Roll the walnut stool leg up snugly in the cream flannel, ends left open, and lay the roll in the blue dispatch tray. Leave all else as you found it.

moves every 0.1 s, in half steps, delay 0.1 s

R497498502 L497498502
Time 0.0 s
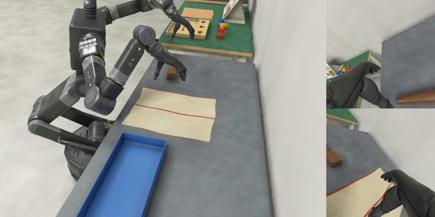C537 R508636488500600500598500517096t515488623i521606624m504606625r487607622l472604602e440642452 L528634594500600500401500483096t515512623i521394624m504394625r487393622l472396602e475605662

B499497498
B498491493
B495482486
R498498494 L498496494 B493472479
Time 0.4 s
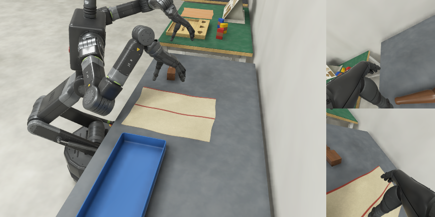C537 R506635485500600500599500516096t515488623i521606624m504606625r487607622l472604602e439643450 L528634590500600500401500484096t515512623i521394624m504394625r487393622l472396602e476605659

B490464472
B488457467
B486451462
B485447459
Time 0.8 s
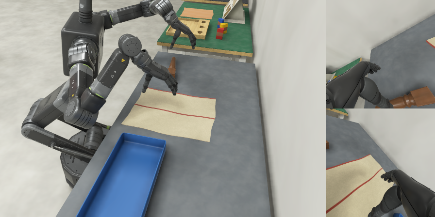C537 R495635458500600500600500507096t515488623i521606624m504606625r487607622l472604602e427643431 L526634561500600500400500493096t515512623i521394624m504394625r487393622l472396602e480605637

B484444457
B484443456
B484443456
B484445457
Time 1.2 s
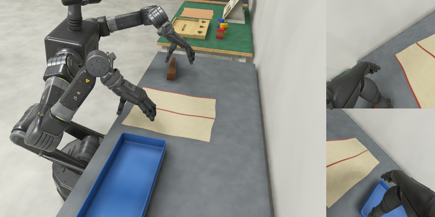C537 R475636420500600500600500494096t515488623i521606624m504606625r487607622l472604602e404643404 L519634518500600500400500506096t515512623i521394624m504394625r487393622l472396602e483605601

B485448460
B486453464
B488459468
R500496507 B491465473
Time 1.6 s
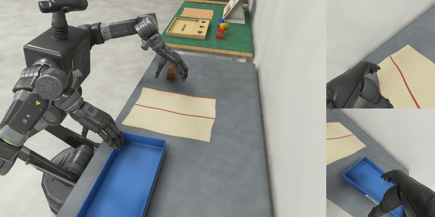C537 R452636389500600501598500482096t515488623i521606624m504606625r487607622l472604602e379642380 L508634481500600501402500518096t515512623i521394624m504394625r487393622l472396602e482605567

B493473479
B495482486
B498492493
hold
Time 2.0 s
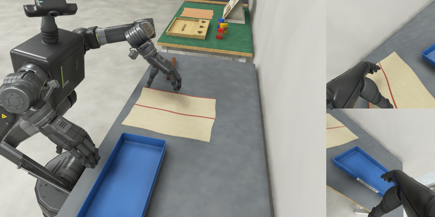C537 R440636375500600501597500477096t515488623i521606624m504606625r487607622l472604602e364642369 L501634463500600501403500524096t515512623i521394624m504394625r487393622l472396602e479605548

hold
hold
hold
hold
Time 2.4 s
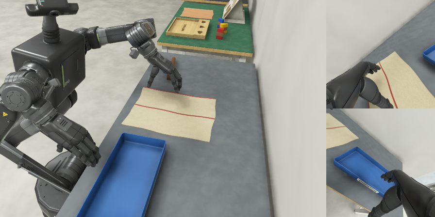C537 R440635376500600500597500477096t515488623i521606624m504606625r487607622l472604602e364642369 L501634465500600500403500524096t515512623i521394624m504394625r487393622l472396602e480605548

hold
hold
hold
hold
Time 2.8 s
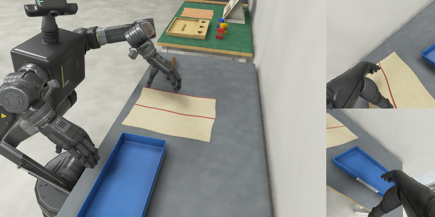C537 R440636375500600500597500476096t515488623i521606624m504606625r487607622l472604602e364642369 L501634464500600500403500524096t515512623i521394624m504394625r487393622l472396602e479605547

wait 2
R501498504
R504500509
R508500514502500499500e510504500
R512500519e516506501
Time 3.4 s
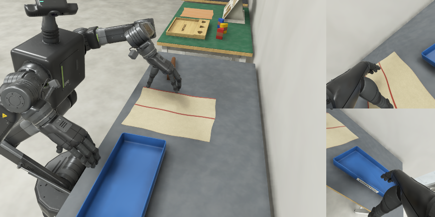C537 R440636376500600500597500477096t515488623i521606624m504606625r487607622l472604602e363642369 L501634464500600500403500524096t515512623i521394624m504394625r487393622l472396602e479605547

R518502524504500499500e517506499
R522504529504500499500e519502498
R524506535504498499500e524504499
R526504541504498499500e527502499
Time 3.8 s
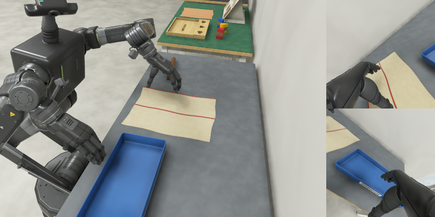C537 R444637380500600503597501477096t515488623i521606624m504606625r487607622l472604602e367642368 L501634464500600500403500524096t515512623i521394624m504394625r487393622l472396602e479605547

R530502545504498499500e529498498
R530502550504498499500e534496499
R530502553504498499500e534494499
R531500557503498498500e534490499
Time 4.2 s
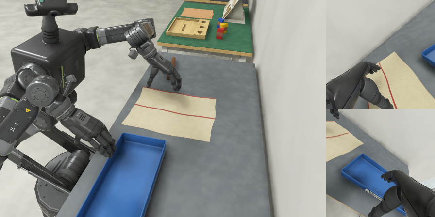C537 R450638389500600506598501478096t515488623i521606624m504606625r487607622l472604602e373642368 L501634464500600500403500524096t515512623i521394624m504394625r487393622l472396602e479605547

R529500558e534486499
R528500559e534482499
R524500557e532478499
R520500555500498500500e530474500
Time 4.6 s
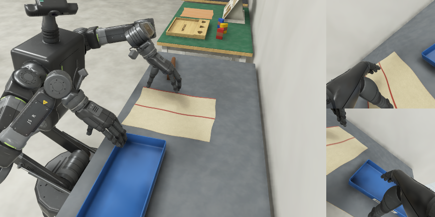C537 R457639400501600507598501479096t515488623i521606624m504606625r487607622l472604602e381639368 L501634464500600500403500524096t515512623i521394624m504394625r487393622l472396602e479605547

R517500552e528470501
R513500550497500500500e526468501
R510502546e521466501
R508502540496500501500e517468499
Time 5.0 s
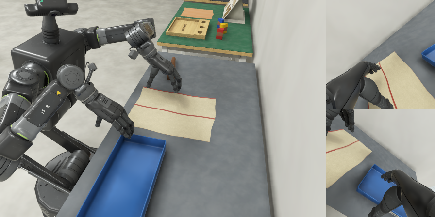C537 R461640411501600506598501479096t515488623i521606624m504606625r487607622l472604602e388633368 L501634464500600500403500524096t515512623i521394624m504394625r487393622l472396602e479605547

R505502534496502501500e516468501
R505502529496502501500e513470500
R503502523496502501500e511474502
R500502520496502501500e508478501
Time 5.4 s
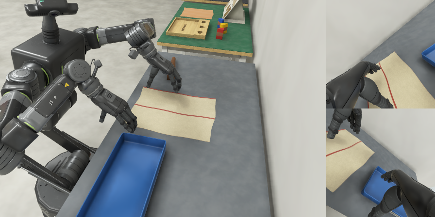C537 R463641417500600503598501478096t515488623i521606624m504606625r487607622l472604602e391626368 L501634464500600500403500524096t515512623i521394624m504394625r487393622l472396602e479605547

R499500516496502498500e504478502
R500500513e501482502
R499500508497502500500
hold
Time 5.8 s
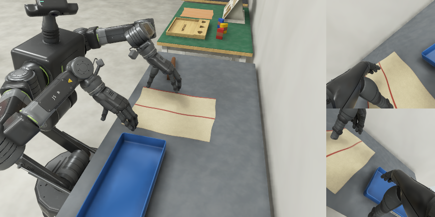C537 R463641420500600500597500477096t515488623i521606624m504606625r487607622l472604602e393622368 L501634464500600500403500524096t515512623i521394624m504394625r487393622l472396602e479605547

hold
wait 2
R498496504
R496494505
hold
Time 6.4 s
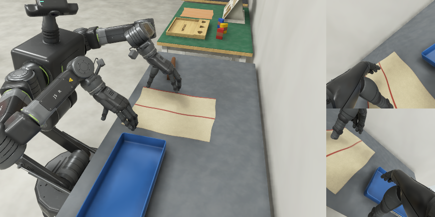C537 R463641421500600500597500476096t515488623i521606624m504606625r487607622l472604602e394621368 L501634464500600500403500524096t515512623i521394624m504394625r487393622l472396602e479605547

hold
hold
Rt500505501i500495501m500494500r500495500l500496502 L501500524t500495501i500505501m500506500r500506500l500504502
Rt500511501i500489501m500489500r500489500l500492504 L505504549500498500500t500489501i500511501m500511500r500511500l500508504
Rt500511501i500488501m500488500r500488500l500492504 L508508580500496500500t500489501i500512501m500512500r500512500l500508504
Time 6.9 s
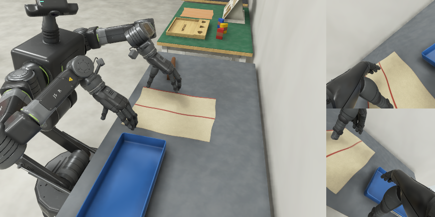C537 R463641421500600500597500476096t515489623i521605625m504605625r487606622l472604603e394621369 L501634465500600500403500524096t515511623i521395625m504395625r488394622l472396603e480606548

Rt500513500i500488500m500488500r500488500 L510512598500496500500t500493501i500506500m500499500r500506500
Rt500512500i500489500m500488500r500488500l501494503 L511514607500496500500t500489501i500505501m500502500r500506500l501505502e496520601
Rt500512500i500489500m500488500r500488500l501490503 L511514610500496500500t500498500i500501500m500503500r500502500e489518601
Rt500513500i500489500m500488500r500488500l500486502 L512514611500496500500t500498500i500503500m500505500r500503500e481516603
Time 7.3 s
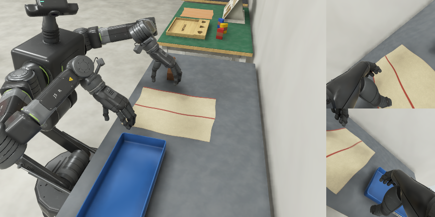C537 R463641421500600500597500476070t515504624i521589626m504590625r488590622l472595607e394621369 L504637484500600500402500521080t515499625i521407626m504402625r488406622l472405607e480609566

Rt500512500i500488500m500488500r500488500l500485501 L512514611500496500500t500501499m500505500
Rt500501500i500497500m500497500r500494500l500493500 L512514611501496502500t500490500i500503500
Rt500508499i500495499m500498499r500494500l500494500 L512514611501496502500t501475498i500511500m500506499r500501500
Rt500499500i500497500m500498500r500498500l500498500 L512514611500496500500t500498500i500501500m500501500
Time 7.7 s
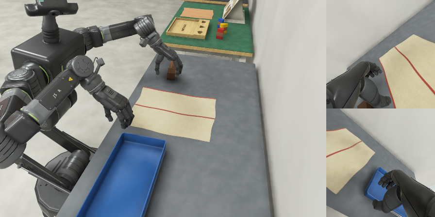C537 R463641421500600500597500476044t515517624i521576626m504576625r488576622l472579609e393621368 L507640506500600500402500518071t515495625i521410626m504408625r488408622l473407608e475614587

Rt500503500i500496500m500495500r500497500l500497500 L512514611500496500500t500509499i500497499l500502501
Rt500502500 L512514611500496500500t499516500e442518585
Rt501514498i500494499m500498499 L511512610500496500500i500497500l500501501e435512583
Rt500501500i500499500m500499500l500499500 L512514611500496500500l500499500
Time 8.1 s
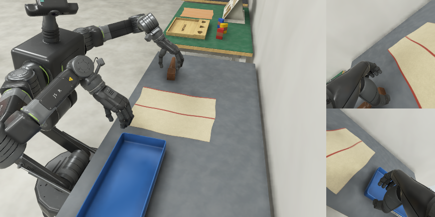C537 R463641421500600500597500476039t515519624i521573625m504573625r488573622l472576609e393621368 L510643529500600500401500515069t515494624i521411625m504410625r488409622l473408608e465618606

Rt500506499i500496499m500497499 L511514610500496500500
R498498501t499495501i500503501m500500501 L511514607500494500500
Ri500502500 L511512600
Rt500496501 L509508581502496499500
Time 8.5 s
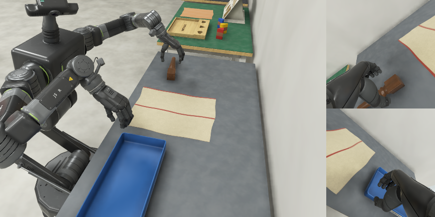C537 R463641421500600500597500476030t515525624i521570625m504571625r488573622l472575609e394621368 L513647552500600499401500512072t515497624i521410626m504410625r488409622l473408608e451621621

Ri500501500 L505504559
L500502530
L500500510
hold
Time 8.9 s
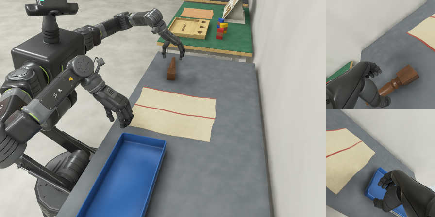C537 R463641421500600500597500476036t515521625i521572625m504572626r488573622l472575609e394621369 L515648565500600500401500510072t515497624i521410626m504410625r488409622l473408608e442623627

L499498498
hold
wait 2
L497496500
R498498497 L496494498
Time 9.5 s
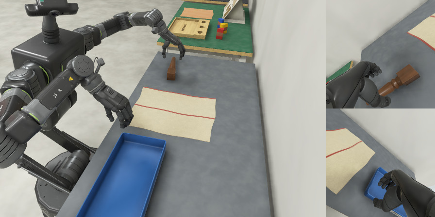C537 R463641421500600500597500476036t515521625i521572625m504572626r488573622l472575609e394621369 L515648565500600500401500510072t515497624i521410626m504410625r488409622l473408608e442623627

hold
hold
hold
L499518498500498500500
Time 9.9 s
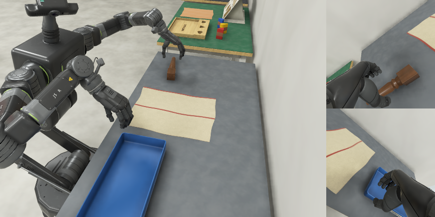C537 R463641421500600500597500476036t515521625i521572625m504572626r488573622l472575609e393621368 L514648565500600500401500510072t515497624i521410626m504410625r488409622l473408608e442623627

L499540498
L499556498
L500558500500498500500
L497552500
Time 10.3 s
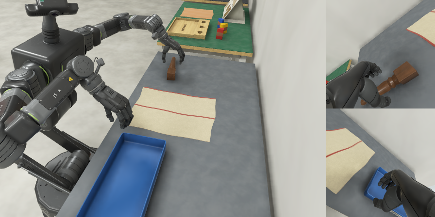C537 R463641421500600500597500476036t515521625i521572625m504572626r488573622l472575609e393621368 L515657565500600500400500510072t515497624i521410626m504410625r488409622l473408608e441624627

L497542500
L497524500
hold
hold
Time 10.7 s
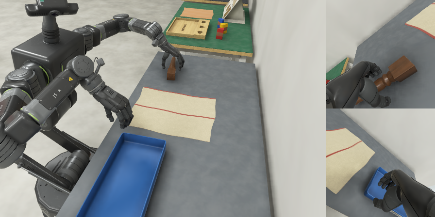C537 R463641421500600500597500476036t515521625i521572625m504572626r488573622l472575609e393621368 L515664565500600500400500509072t515497624i521410626m504410625r488409622l473408608e440626628

hold
Lt500494500i500504500m500505500r500505500l500503501
hold
Li500504500m500505500r500505500l500506501
Lt500495500i500504500m500505500r500505500l500506500
Lt500495500i500504500m500505500r500505500l500505500
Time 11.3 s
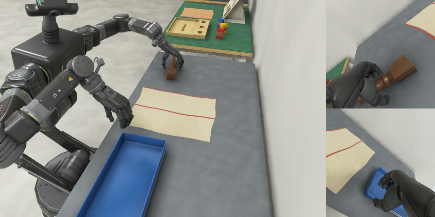C537 R463641421500600500597500476036t515521625i521572625m504572626r488573622l472575609e393621368 L515664565500600500400500509063t515492624i521413626m504414625r488414622l473411609e440626628

Li500504500m500505500r500505500l500504500
Lt500496500i500504500m500505500r500505500l500505500
Lt500496500i500505500m500505500r500505500l500505500
Lt500496500i500505500m500505500r500505500l500505500
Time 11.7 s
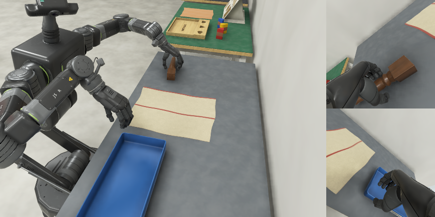C537 R463641421500600500597500476036t515521625i521572625m504572626r488573622l472575609e393621368 L515664565500600500400500509053t515487624i521418626m504420625r488420622l473418609e440626628

Lt500496500i500505500m500505500r500505500l500505500
Lt500496500i500506500m500505500r500505500l500505500
Lt500496500i500506500m500505500r500505500l500505500
Lt500496500i500506500m500505500r500505500l500505500
